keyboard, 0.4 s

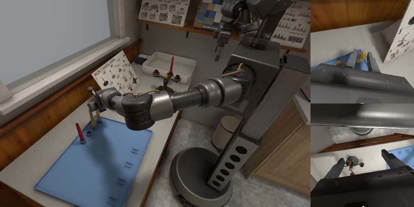R 344 304 788, 0 100 0, -30 0 -95, 110. L -299 633 694, -46 71 54, 76 0 65, 29. Base. Camera 766, 5 64 77, 100 -8 0

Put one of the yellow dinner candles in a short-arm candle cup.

L> x22
